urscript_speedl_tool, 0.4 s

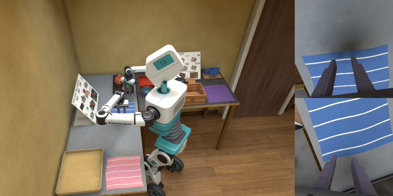R -182 1333 1607, -5 99 -11, -92 0 38, 36. L -220 1370 1373, 0 99 13, -100 0 -5, 36. Base. Camera 2227, 0 65 76, 100 0 0

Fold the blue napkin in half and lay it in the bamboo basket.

speedl(in_tool([0.045, 0.089, 0.085, 0.13, 0.05, -0.92]), a=5) # right
rq_move(183) # right
speedl(in_tool([-0.001, -0.001, 0.003, -0.01, -0.01, 0.00]), a=5) # left
rq_move(183) # left
set_base([0.000, 0.000, 0.000])
